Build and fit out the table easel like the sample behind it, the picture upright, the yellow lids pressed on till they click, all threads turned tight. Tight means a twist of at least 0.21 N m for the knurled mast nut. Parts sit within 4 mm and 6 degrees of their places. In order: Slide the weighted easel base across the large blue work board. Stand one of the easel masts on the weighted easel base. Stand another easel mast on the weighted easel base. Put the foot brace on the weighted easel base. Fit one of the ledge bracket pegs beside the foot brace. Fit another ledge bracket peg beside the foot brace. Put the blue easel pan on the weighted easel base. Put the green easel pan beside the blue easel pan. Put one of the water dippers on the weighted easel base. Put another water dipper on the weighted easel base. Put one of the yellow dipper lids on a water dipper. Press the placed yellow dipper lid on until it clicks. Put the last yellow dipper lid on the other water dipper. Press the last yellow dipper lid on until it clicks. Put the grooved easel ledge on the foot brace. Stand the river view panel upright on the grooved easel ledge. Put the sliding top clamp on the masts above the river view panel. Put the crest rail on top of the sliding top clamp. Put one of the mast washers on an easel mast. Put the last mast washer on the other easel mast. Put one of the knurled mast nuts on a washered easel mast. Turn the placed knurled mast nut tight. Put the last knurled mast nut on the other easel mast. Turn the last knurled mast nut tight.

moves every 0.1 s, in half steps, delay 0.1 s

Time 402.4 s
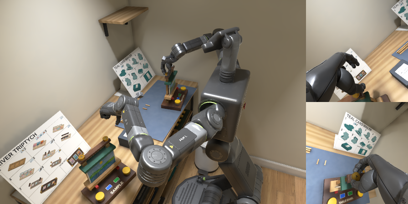C537 R514686580500600500440500580022t515528624i523563625m506566625r490543556l478542551e601635593 L440672452480596517575527439055t515488624i524418625m507418625r490460566l478461560e494638354

R502500501500442500500t500498500i500503500m500502500e547522499
R502498501500414500500t500498500i500503500m500503500
R502496501499400502500t500496500i500504500m500504500r500499501l500499501
R502498501499402502500r500499502
R500498500499406502500l500500503
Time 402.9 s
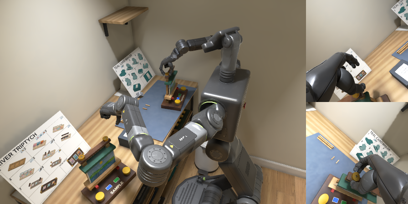C537 R515686580501600500405501531030t515524624i523568625m506570625r490543556l478541551e613641593 L441672452480596517575527439055t515488624i524418625m507418625r490460566l478461560e494638354

R498498499500406500500i500502501r500498506l500499503
R497498501499406502500t500499500r500499504
R497498501499402502500l501497504
R500498500500398500500r500500502l501498503
R501498498502392501500l501499503
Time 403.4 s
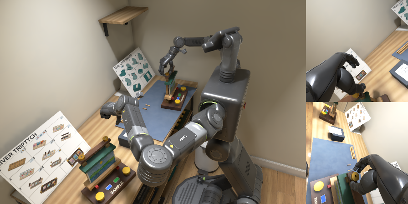C537 R514686580500600500413500451033t515523624i523571626m506571625r490541562l478539556e612644594 L441672452480596517575527439055t515488624i523418625m507418625r490460566l478461560e494638354

R501498498499388502500r500500502
R498498499499388502500r500500502l500500502e406490499
R499498497500386500500
R501500498501388498500r500500502l500501501e395488487
R501500498500392500500e402484481
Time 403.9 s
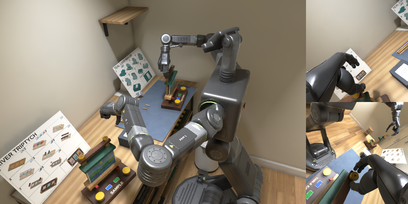C537 R514686580500600500490500401033t515522624i523571626m506571625r490541565l478538559e591642595 L441672452480596517575527439055t515488624i524418625m507418625r490460566l478461560e494638354

R501498498500426500500r500499501
hold
hold
hold
hold
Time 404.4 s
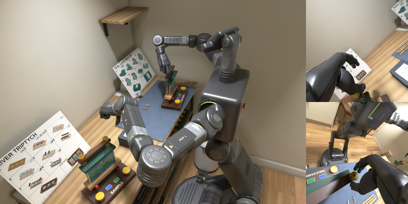C537 R514686580500600499532499405033t515522624i523571626m506571625r490540566l479539559e578640592 L440672452480596517575527439055t515488624i524418625m507418625r490460566l478461560e494638354

hold
R504500502t500502500i500497500m500498500
R507500504502504501500t500507500i500494500m500492500
R507500504502506501500t500510500m500490500
R506498501502510501500t500504500i500494500m500495500
R503498499500516500500t501500500i500499500m500499500
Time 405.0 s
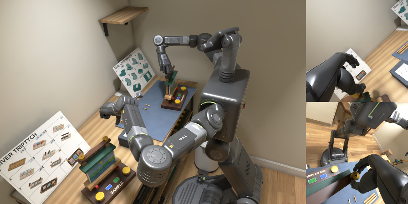C537 R515686581500600500529500404023t515528624i523566626m506565626r490540566l479539559e579640592 L440672452480596517575526439055t515488624i524418625m507418625r490460566l478461560e494638354

R503498499500524500500t501505498i500497499m500497498r500500499l500500499
R502498501500538500500t501511497i500496498m500495497r500500497l500500497
R502498501500554500500t501509498m500496498l501500497e547500508
R503498499500582500500m500495498r500500497
R503498499500608500500t501508498i499497499r500500497l501501498
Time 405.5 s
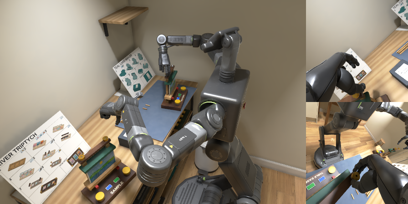C537 R515687581500600501503501400020t515529624i524563625m506565625r491540564l479539557e585641594 L440672452480596517575526439055t515488624i524418625m507418625r490460566l478461560e494638354

R504498500499622502500t502510497i499496499m500494498l500500498e610508504
R503498499501622503500t502511497m499493498r500500497l500500498
R501498498501616503500t502512497i499495499r500500497l500500498
R499498497501606503500l500501498
R496498498499600502500r499501498l500501498
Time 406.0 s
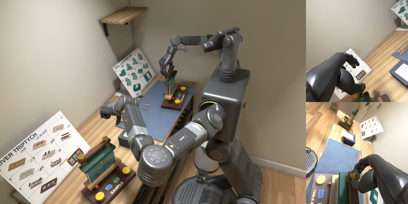C537 R515687581501600501419501441019t515529624i524563625m506565625r491540559l479540554e609643594 L441672452480596517575527439055t515488624i524418625m507418625r490460566l478461560e494638354

R496498498499596502500t501510498i499496499l500501498
R498498499500592500500t502512497r500501499e513494497
R500498500500596500500r500501499l500501499
R500498500500598500500
R498498499500602500500i500495499r500501499
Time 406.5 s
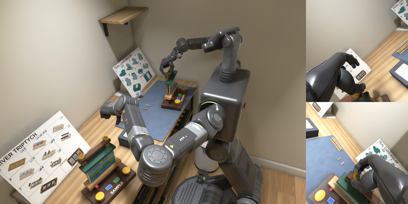C537 R515687581501600500402501520019t515529624i523563625m506564625r490541557l478541551e615643593 L441672452480596517575527439055t515488624i524418625m507418625r490460566l478461560e494638354

R497498501500612500500
R497498501500620500500
R498498499502626501500r499502499e381448491
R500500500502628501500
R500500500501626498500e381442469
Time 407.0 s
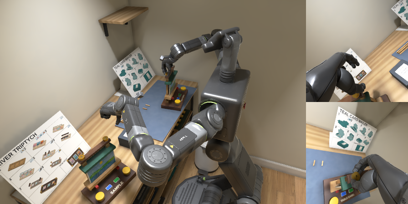C537 R515687581500600500460500592019t515529624i524563625m506564625r490542556l478542551e596634593 L441672452479596517575527439055t515488624i523418625m507418625r490460566l478461560e494638354

R501498498499608497500e404446464
R503498499501564498500
R502498501t501510498i499496499
R504498502t501507498i499497499m500495498
hold
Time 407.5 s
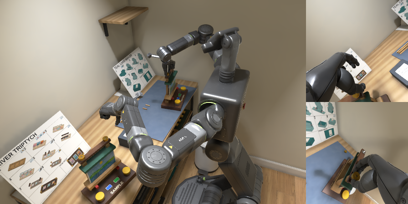C537 R514687580500600501530499595019t515529624i524563625m506565625r490543556l478542551e577625588 L440673452480596517575526439055t515488624i524418625m507418625r490460566l478461560e494638354

Rt501508498
Ri500498499
Rt501505499i500499500m500497499
R501498498500498500500t500501500i500499500m500499500
R499498497500492500500t500499500i500501500m500501500
R498498499500482500500t500498500i500501500m500501500
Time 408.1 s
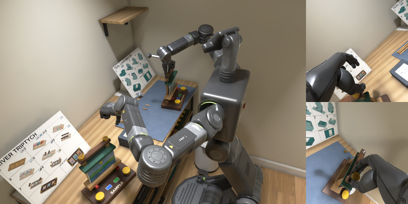C537 R514687580500600501529499596021t515528624i524563625m506565626r490543556l478542551e577625588 L440672452480596517575527439055t515488624i524418625m507418625r490460566l478461560e494638354

R500498500500462500500t500498500i500502500m500502500
R502498501497430501500t500497500i500503500m500503500e562506516
R504498500497402501500t500495500i500506500m500505500r500498502l500499502
R504498500500390500500t500497500i500506500r500499504l501498503
R504500500502386501500r500498507l501498506
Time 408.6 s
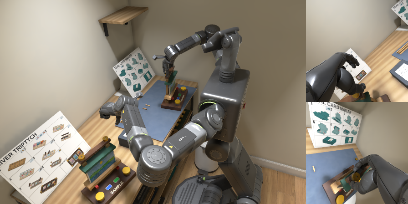C537 R514687580500600500475501597031t515523624i524568625m506570626r490542557l478541552e588627591 L440672452480596517575527439055t515488624i524418625m507418625r490460566l478461560e494638354

R502498501500386500500l500499503e611548512
R502498501499388502500r500500504
R500498500499394502500r500500502l500500502
R500498500499400502500r500500502
R499498502499406502500
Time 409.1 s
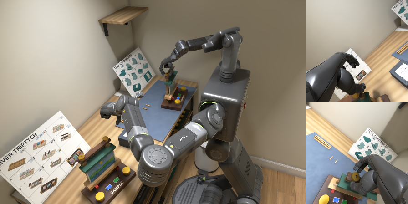C537 R515687580501600501407500536034t515523624i524571625m506571626r490541564l478540557e612639593 L441672452480596517575527439055t515488624i524418625m507418625r490460566l478461560e494638354

R499498502499408502500r500500501l501500502
R499500502500406500500r500499501
R500498500500406500500
R500498500500404500500e455506509
R500498500500396500500
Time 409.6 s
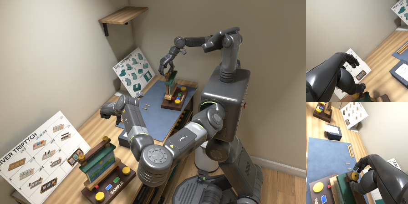C537 R515686581500600500409500458034t515523624i524571625m506571626r490540566l479539559e613643593 L441672452480596517575527439055t515488624i524418625m507418625r490460566l478461560e494638354

R500500500500390500500
R499500497500386500500
R499500497500386500500e396492496
R499498497500384500500
R500498500500392500500e401482483
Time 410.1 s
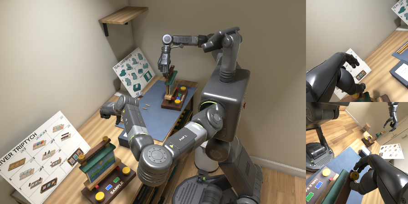C537 R514687581500600500482500402034t515523624i524571625m506571626r490540566l479539559e593643595 L441672452480596517575526439055t515488624i524418625m507418625r490460566l478461560e494638354

R501498498500428500500
hold
R504498500503494499500
hold
hold
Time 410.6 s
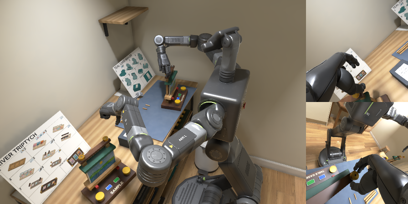C537 R514686580500600500524500403034t515523624i524571625m506571626r490540566l479539559e580641593 L440672452480596517575526439055t515488624i523418625m507418625r490460566l478461560e494638354

R504500500500504500500t500505500i500494500m500494500
R507500499500506500500t500510500i500489500
R507498499500508500500t500504500i500495500m500494500
R506496501500510500500t500504500i500495500m500494500
R504498500500516500500t501503499i499498499m500498499
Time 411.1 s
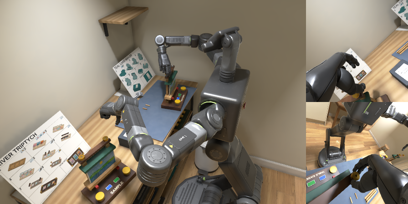C537 R515687580500600500520500402023t514527625i524565626m506565626r490540566l479539559e581641593 L440672452480596517575527439055t515488624i524418625m507418625r490460566l478461560e494638354

R503498499500522500500t502508498i499496499m500497498r500501498l500500498
R503498499500538500500t502510498r500500497
R503498499499556502500t502510498i499495499m500496499r500500497l501500497e555500508
R503498499501582503500m500496499r500500497
R503498499502606501500r500500497l501501498
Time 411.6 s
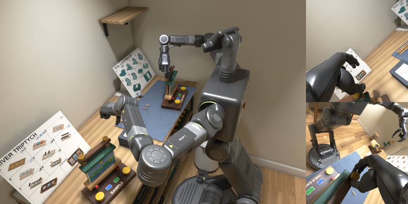C537 R515687581500600500487500401020t514529624i524564626m506564625r490540563l479540557e588641594 L440672452480596517575526439055t515488624i524418625m507418625r490460566l478461560e494638354

R502498501500618500500t502510497i499493498m500495498r500500497l500500498
R502498501499620502500t503512497r500500497l500500498e597510495
R500498500499612502500t503513497i499492498m500494498l500500498
R500498500501602503500r500501497l500501498
R498498499502598501500l500501498
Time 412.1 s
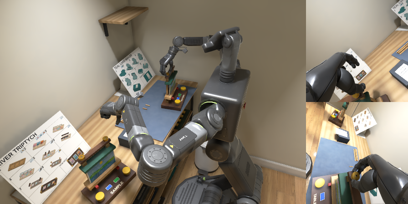C537 R515687581501600500411501455020t514529624i524564626m506564625r490540559l479540554e611643594 L441672452480596517575527439055t515488624i524418625m507418625r490460566l478461560e494638354

R498498499502596501500l500501498
R498498499499594502500e504490497
R500498500499596502500t503513496r500501499l500501499
R500498500500600500500
R498498499500608500500
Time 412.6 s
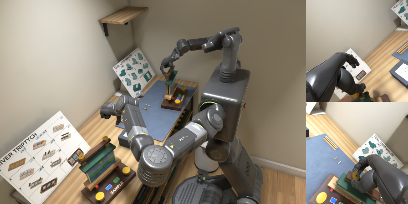C537 R515687581500600500406500535019t515529624i524564626m506564625r490541556l478542551e615643593 L441672452480596517575527439055t515488624i524418625m507418625r490460566l478461560e494638354

R497498501500614500500r499502499e411452502
R497498501500620500500
R500498500500622500500e381448487
R500498500500622500500
R500500500501624498500e384452468
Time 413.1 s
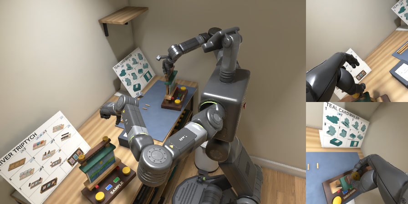C537 R515687581499600500478500598019t515529624i524564626m506564625r489543556l478542551e594633593 L441672452480596517575527439055t515488624i524418625m507418625r490460566l478461560e494638354

R501498498501598498500e413448464
R501496498501554498500
Rt502511497m500496498
Rt502508498i498494498
Rm500496499
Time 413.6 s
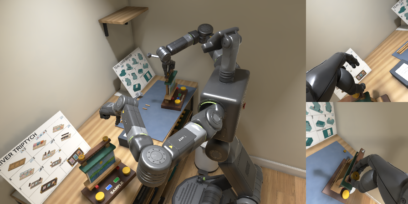C537 R515687581500600501532499595020t515529624i524564626m506564625r489543556l478542551e577624587 L440672452480596517575526439055t515488624i524418625m507418625r490460566l478461560e494638354

Rt502509498m500497499
hold
Rt501505499i500497499m500498499
R499496497500498500500t500500499i501500500m500500499
R497496496500492500500t500499500i500501500m500501500
R499496497500480500500t500498500i499502500m500502500
R501498498500456500500t500498500i499502500m500502500
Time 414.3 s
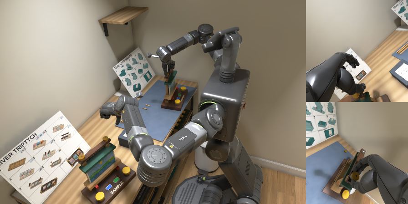C537 R514686580500600501529499596023t515527624i524565626m506565625r489543556l478542551e577624587 L440672452480596517575527439055t515488624i524418625m507418625r490460566l478461560e494638354

R503498499500422500500t500497500i500502500m500503500
R503498499497396501500t500496500i500506500m500505500r500498504l501498502e596522524
R504498500498388499500i500505500l500499503
R504498502500386500500r500498507l501498505
R504500502500386500500r500500504l500499504
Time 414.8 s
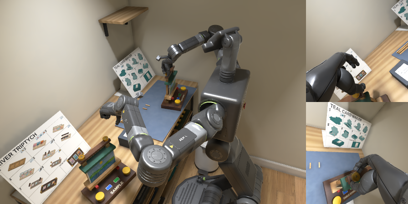C537 R514686580501600500456500590033t514523624i524572626m506571625r490541559l478541553e594628592 L441672452480596517575527439055t515488624i524418625m507418625r490460566l478461560e494638354

R502500501499388502500r500500504e595552503
R500500500499396502500i500499500l500500502
R500498500499402502500r500500502
R500498500499406502500r500500502l501500502
R499498502499408502500
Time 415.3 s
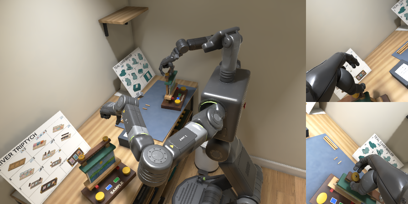C537 R514686580501600501402501520034t514522624i524571626m506571625r490541564l478540558e614640593 L441672452480596517575527439055t515488624i524418625m507418625r490460566l478461560e494638354

R499500502500406500500r500499501
R499498502500406500500
R500498500500402500500e455508509
R501498498500396500500
R501500498500390500500
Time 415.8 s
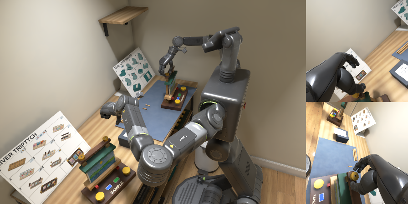C537 R514686580500600501419501442034t514522624i524571626m506571625r490540566l478540559e610642594 L441672452480596517575527439055t515488624i524418625m507418625r490460566l478461560e494638354

R498498499500386500500
R498500499500386500500e394488496
R499500497500384500500
R501498498500398500500e407484484
R501498498500436500500
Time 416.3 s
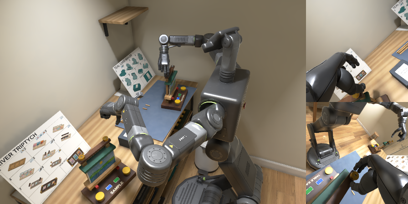C537 R514687580499600500503500400034t514522624i524571626m506571625r490540566l478540559e587642594 L440672452480596517575527439055t515488624i524418625m507418625r490460566l478461560e494638354

hold
R504498500
hold
hold
hold
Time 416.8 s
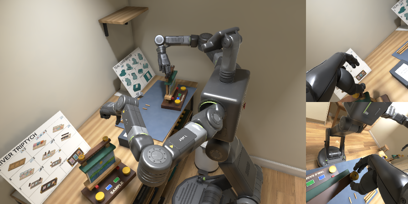C537 R514686580500600500521500402034t514522624i524571626m506571625r490540566l478540559e580640593 L441672452480596517575527439055t515488624i524418625m507418625r490460566l478461560e494638354

R504500500501502498500t501503501i500494500m500496500
R507500499501504498500t501509501i500493500m500490500
R509500500500508500500t500507500i500493500m500495500
R504498500500510500500t500507499i500494499m500494499
R502498501500516500500i500497499m500498499
R503498499500522500500t502509497i499495498m500496498r500500498l500500499
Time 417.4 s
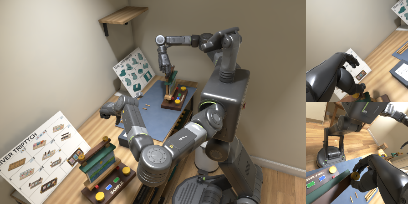C537 R515687580500600500516500401022t514528625i524564626m506565626r490540566l478540559e582640593 L440672452480596517575527439055t515488624i524418625m507418625r490460566l478461560e494638354

R503498499500538500500t502514496i499494498m500494497r500500497l501500497
R503498499500556500500t502510497i499496498m500496498e550500508
R503498499502582501500i499496499r500500497l501501498
R503498499501604503500t503510498r500500497l501500498
R504496500501616503500i499495499m500495499l500500498e603508501
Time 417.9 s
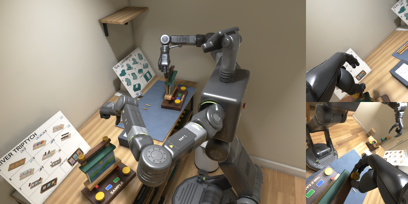C537 R515687580501600501476501403020t514529624i524564625m506565625r490540563l479540556e592641594 L440672452480596517575526439055t515488624i523418625m507418625r490460566l478461560e494638354

R502498501499616502500t503512497i499494498m500494498r500500497l500500498
R500498500499610502500t503513497i499493498l500500498
R498498499501602503500r500501497l500501498
R498498499502598501500l500501498
R498498499500594500500
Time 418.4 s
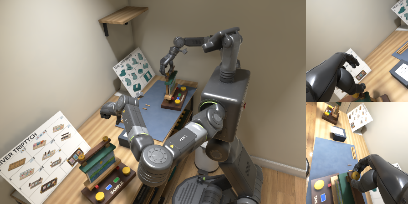C537 R515687581501600500407501464020t515529624i524563625m506565625r490540559l478540553e613644594 L441672452480596517575527439055t515488624i523418625m507418625r490460566l478461560e494638354

R498498499500594500500m499493498r500501499l500501499e501488498
R500498500500598500500
R500498500502600501500
R499498502502606501500r500501499
R497498501500612500500
